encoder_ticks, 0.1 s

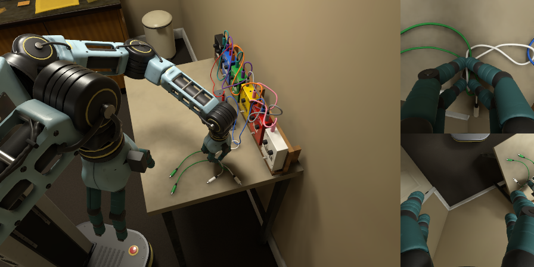R joints 123 21 -92 92 121 -98 -18, 411 -31 445, 0 0 -100, 0 100 0, 112, tips 19 -66 131, 19 66 131, -19 66 131, -19 -66 131. L joints 51 49 -68 78 -115 84 72, 486 342 49, -10 10 -99, 71 70 0, 0, tips 19 4 132, 19 -7 133, -19 -8 133, -19 8 133. Torso joints 757. Base. Camera 601 -224 888, -17 60 -78, 97 23 -4
3445,2290,998,3096,3424,929,1849,112,19,-66,131,19,66,131,-19,66,131,-19,-66,131,2627,2608,1278,2937,736,3009,2862,0,19,4,132,19,-7,133,-19,-8,133,-19,8,133,757,0,0,2048

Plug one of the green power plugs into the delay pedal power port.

3445,2290,998,3096,3424,929,1849,112,19,-66,131,19,66,131,-19,66,131,-19,-66,131,2634,2620,1283,2955,742,3023,2865,0,19,-7,127,19,11,124,-19,12,124,-19,-11,124,757,0,0,2048
